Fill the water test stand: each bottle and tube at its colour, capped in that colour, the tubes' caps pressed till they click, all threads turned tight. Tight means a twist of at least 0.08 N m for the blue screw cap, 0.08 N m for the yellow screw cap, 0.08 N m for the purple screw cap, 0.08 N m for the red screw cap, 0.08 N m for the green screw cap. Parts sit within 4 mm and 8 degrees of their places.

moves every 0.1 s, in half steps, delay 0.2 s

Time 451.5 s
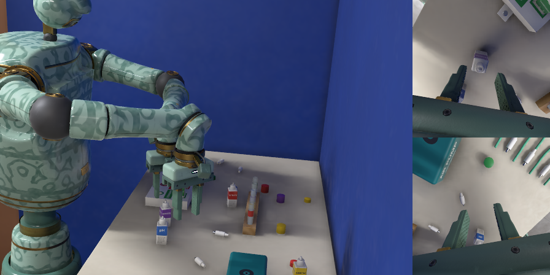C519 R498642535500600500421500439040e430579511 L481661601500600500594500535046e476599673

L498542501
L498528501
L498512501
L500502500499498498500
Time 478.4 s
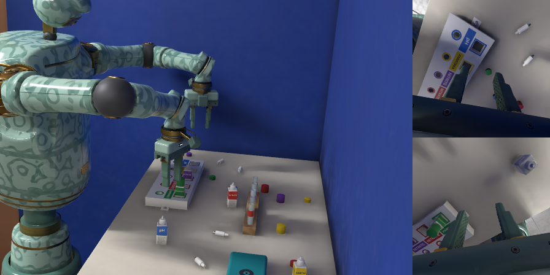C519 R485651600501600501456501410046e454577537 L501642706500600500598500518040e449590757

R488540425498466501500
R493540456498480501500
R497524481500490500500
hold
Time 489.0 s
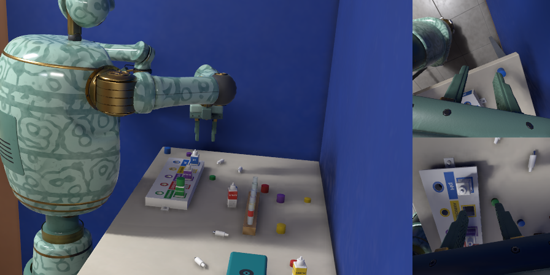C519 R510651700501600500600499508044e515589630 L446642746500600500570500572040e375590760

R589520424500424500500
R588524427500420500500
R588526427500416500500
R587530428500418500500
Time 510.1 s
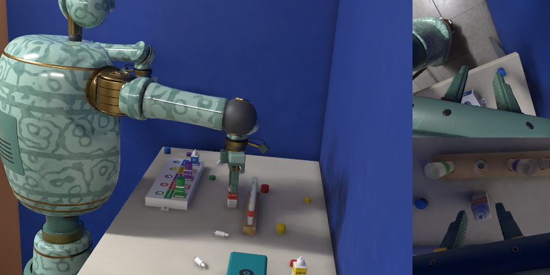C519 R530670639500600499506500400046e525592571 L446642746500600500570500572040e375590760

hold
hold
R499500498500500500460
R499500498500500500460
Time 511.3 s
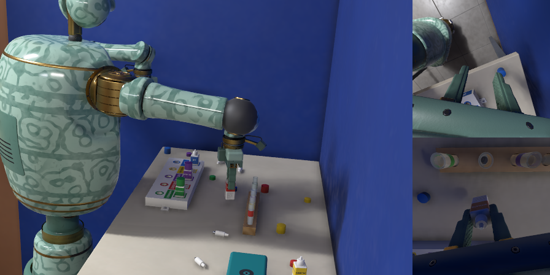C519 R527665641500600500511500401027e525591571 L446642746500600500570500572040e375590760

R393472546501396502500
R392496544499388503500
R401518540498392501500
R428534531501406502500
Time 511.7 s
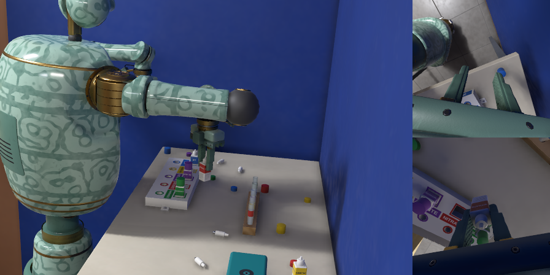C519 R506656650500600500572500430027e527588580 L446642746500600500570500572040e375590760

R459538517501430502500
R483524507501464502500
R496508500502490499500
R500500500
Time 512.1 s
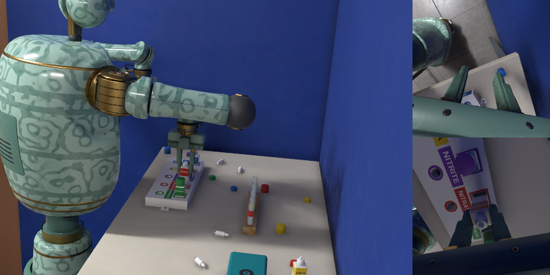C519 R492664656500600499599500486027e527595594 L446642746500600500570500572040e375590760

hold
hold
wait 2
R501500497
hold
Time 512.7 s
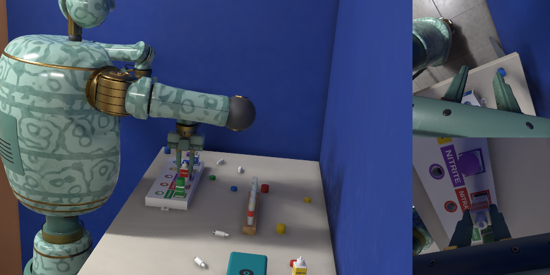C519 R492664656500600500599500488027e527596594 L446642746500600500570500572040e375590760

hold
R500498500
hold
R498502501
R498508501502502499500
R500512500
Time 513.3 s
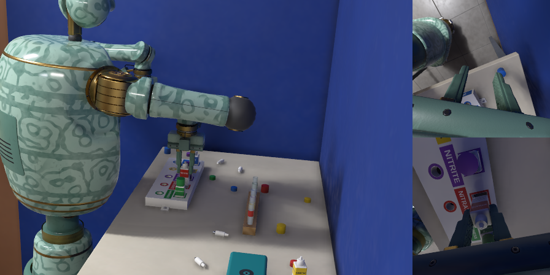C519 R492664656500600500599500488027e527596594 L446642746500600500570500572040e375590760

R499516498
R499520498
R500524500
R500522500
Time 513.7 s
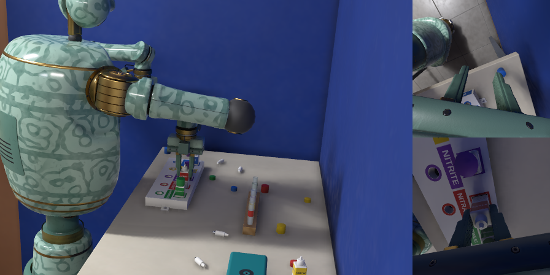C519 R492667656501600500599499487027e526598594 L446642746500600500570500572040e375590760

R500518500
R499512498
hold
hold
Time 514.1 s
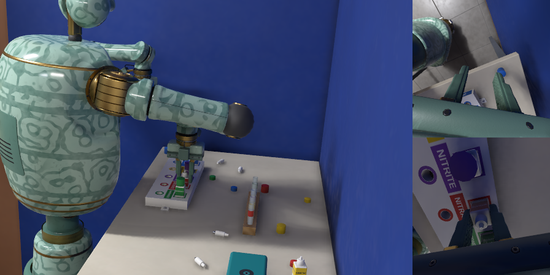C519 R492672656501600500599499487027e526601594 L446642746500600500570500572040e375590760

R500500500500500500513
hold
hold
hold
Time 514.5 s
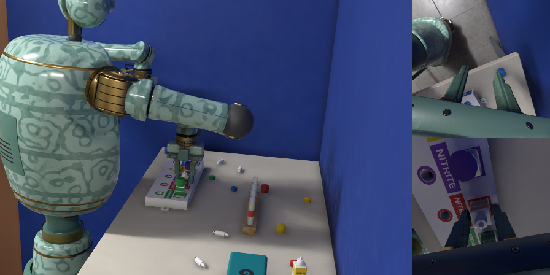C519 R492672656501600500599499487040e526601594 L446642746500600500570500572040e375590760

R497494499
R499470498
R502444499
R507422496
R517412493
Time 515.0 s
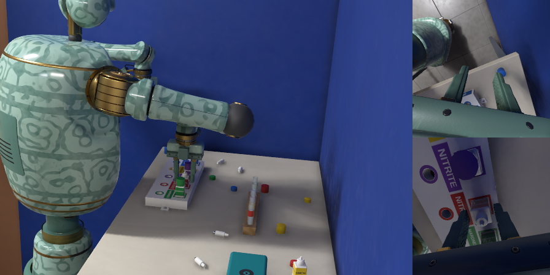C519 R492670656501600500599499487040e526600594 L446642746500600500570500572040e375590760

R549432481
R583460468
R604482462
R612496460
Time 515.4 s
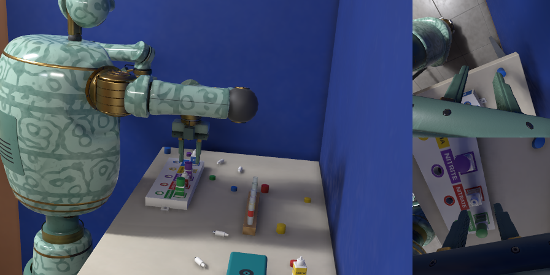C519 R498653654501600501599499487040e527588589 L446642746500600500570500572040e375590760

R611506458
R611512458
R611518458
R602524463
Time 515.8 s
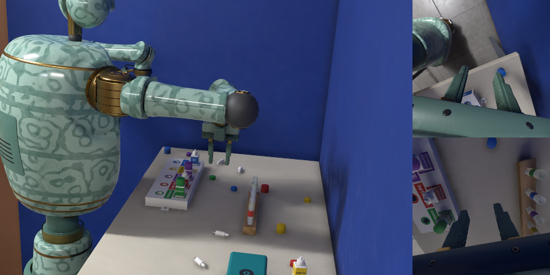C519 R521651645500600501599500487040e526588573 L446642746500600500570500572040e375590760

R577530471
R549528481
R523516493499500498500
R506504499
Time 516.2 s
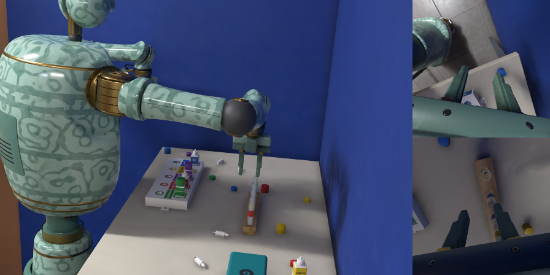C519 R543656637499600500599501487040e525591567 L446642746500600500570500572040e375590760

R500500500
hold
hold
hold
R498500501
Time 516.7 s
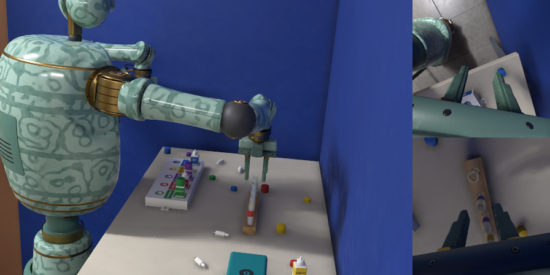C519 R546659636500600500599500487040e524592568 L446642746500600500570500572040e375590760

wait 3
R498508501
R501518502
R501528502
R500532500
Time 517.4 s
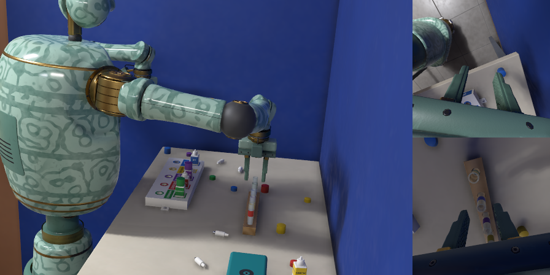C519 R546659636500600500599500487040e525593568 L446642746500600500570500572040e375590760

R499526498
R499516498
R498506501
hold
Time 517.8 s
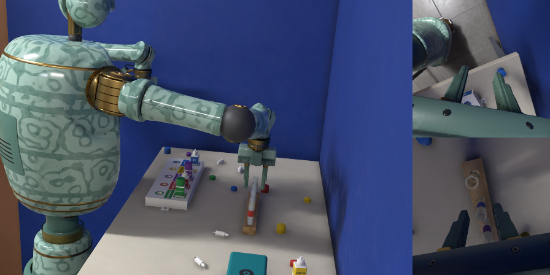C519 R546666636500600500599500487040e524595569 L446642746500600500570500572040e375590760

hold
hold
R500500500500500500460
hold
hold
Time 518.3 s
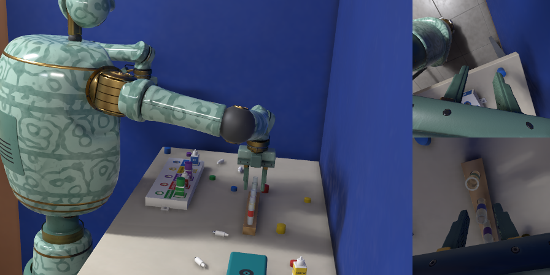C519 R546667636500600500599500487040e524596569 L446642746500600500570500572040e375590760

R499498498
hold
hold
R500484500 L483500502500498500500
R500460500 L454500503500492500500
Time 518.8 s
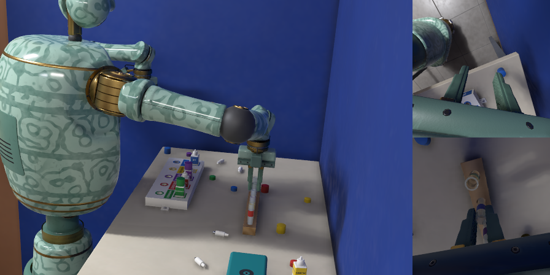C519 R546667636500600500599500487015e524596569 L446642746500600500570500572040e375590760

R494440505 L439500504500488500500
R483428515 L437500505500488500500
R467438535 L454500503500492500500
R445458563 L479500502500496500500
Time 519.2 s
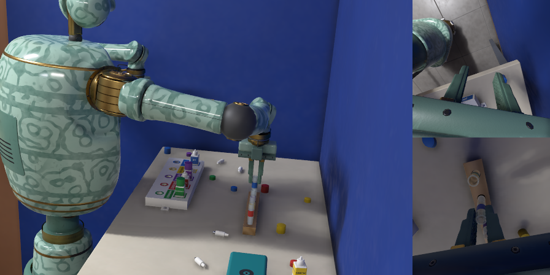C519 R546659637500600500599500487015e525593568 L438642747500600500566500575040e366590760

R430476582 L496500500
R425484586
R423490587
R422494588501500502500
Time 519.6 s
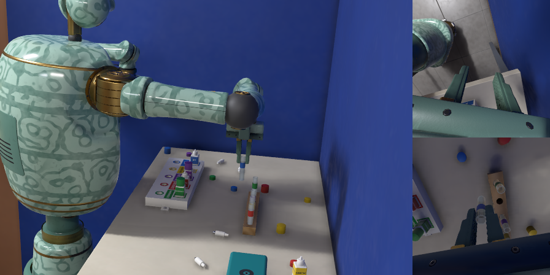C519 R535649650501600500599499487015e527588578 L432642748500600500563500578040e360589759

R421498586
R422502588
R422504588
R423506585
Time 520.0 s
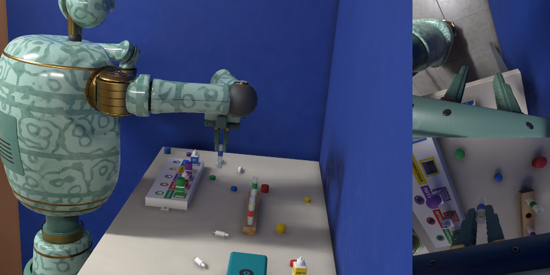C519 R518648669500600499599500486015e527587598 L432642748500600500563500578040e360589759

R423510585
R423514587
R425520586
R427526581
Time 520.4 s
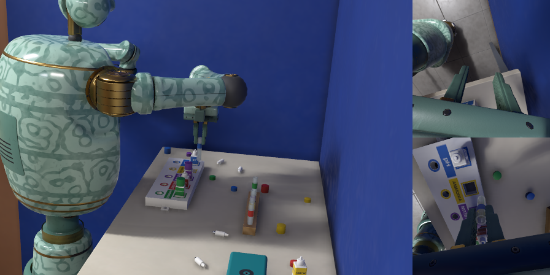C519 R501649689500600499599500487015e520587620 L432642748500600500563500578040e360589759

R440532567
R462534544
R481528524
hold
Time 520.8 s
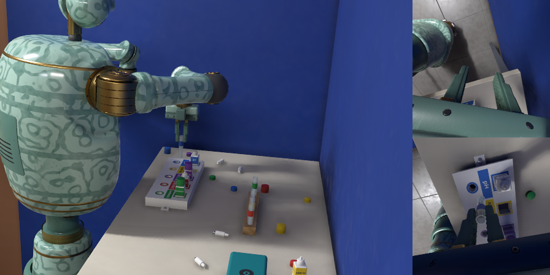C519 R485655707500600499599500487015e508591639 L432642748500600500563500578040e360589759

R500502500
hold
hold
R501506502
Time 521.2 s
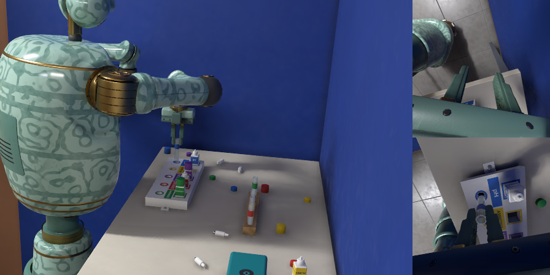C519 R483659710500600500599500487015e505593642 L432642748500600500563500578040e360589759

R502512504
R501514502
R500516500
R500522500
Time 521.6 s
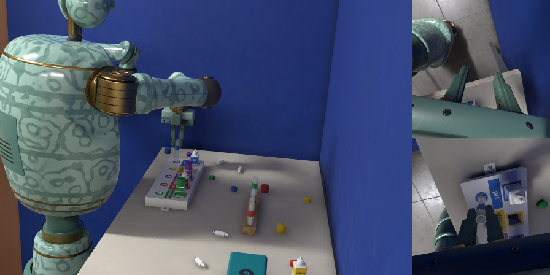C519 R483661710500600500599500487015e505594642 L432642748500600500563500578040e360589759

R499526498
R499522498
R500514500
hold
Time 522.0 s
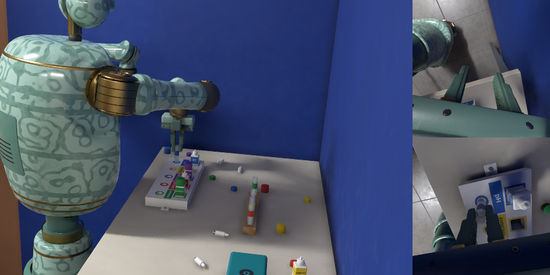C519 R483666710500600500599500487015e504597643 L432642748500600500563500578040e360589759

hold
R499502498500500500529
hold
hold
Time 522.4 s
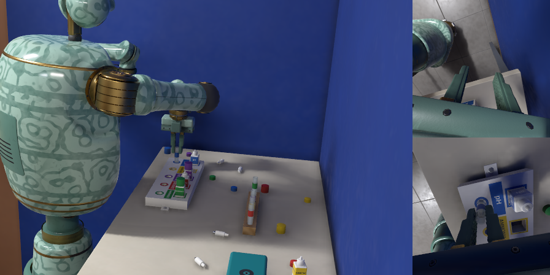C519 R483667711500600500599500487016e504599643 L432642748500600500563500578040e360589759

hold
R500492500
R500468500
R502442499
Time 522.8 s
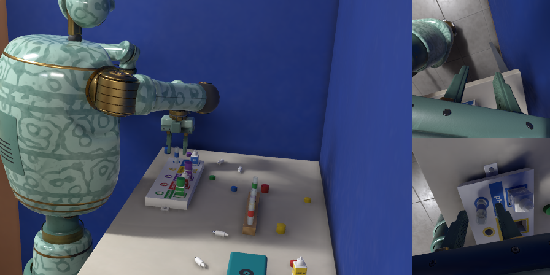C519 R483667710500600500599500487044e504599643 L432642748500600500563500578040e360589759

R511428494500492500500
R522430486500482500500
R554458470500468500500
R586490453500452500500
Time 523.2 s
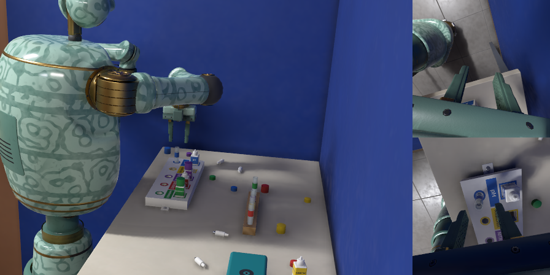C519 R484654710500600500600500491044e506592642 L432642748500600500563500578040e360589759

R604510444500434500500
R607516442500418500500
R608520444500404500500
R610522443499392498500
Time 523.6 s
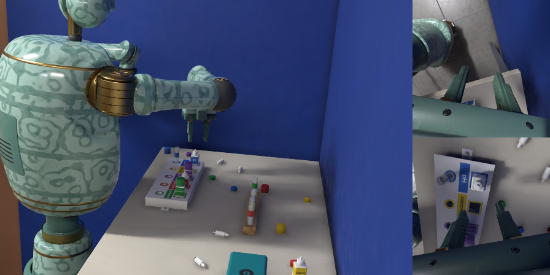C519 R504652699500600500594500533044e515593630 L432642748500600500563500578040e360589759

R609526441499386498500
R606528443502388499500
R607532442502396499500
R604536444501410497500
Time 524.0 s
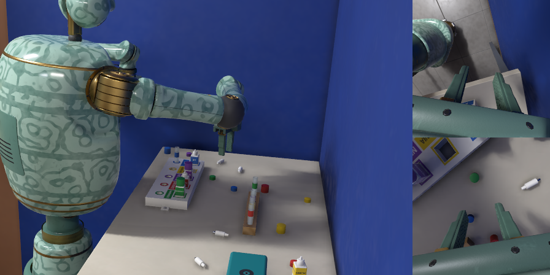C519 R528658686499600500540500592044e521601616 L432642748500600500563500578040e360589759

R602542445501424497500
R592546452502442499500
R567548465500462500500
R541542479501476497500
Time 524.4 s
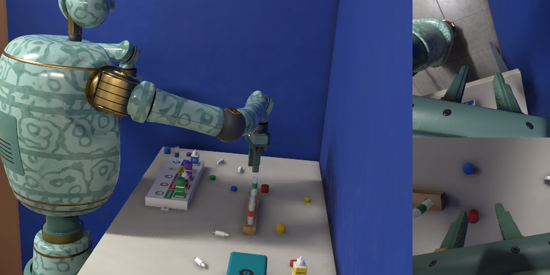C519 R551666674499600500477500597044e522608608 L432642748500600500563500578040e360589759

R517522493
R504506500
hold
hold
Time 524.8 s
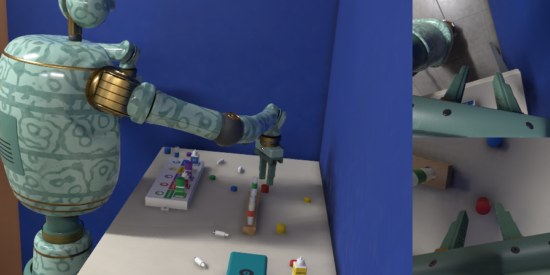C519 R559673669500600500462500593044e520611608 L432642748500600500563500578040e360589759

R498508501
R499518503
R499526503
R501530502
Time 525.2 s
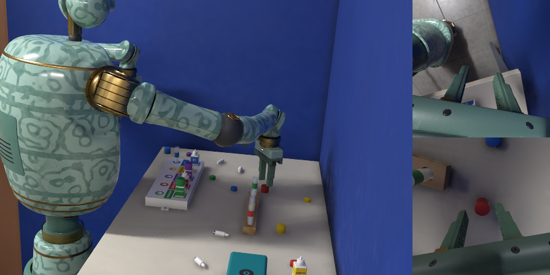C519 R559675670500600500463500593044e520612608 L432642748500600500563500578040e360589759

R498524501500498500500
R498516501
hold
R499502498
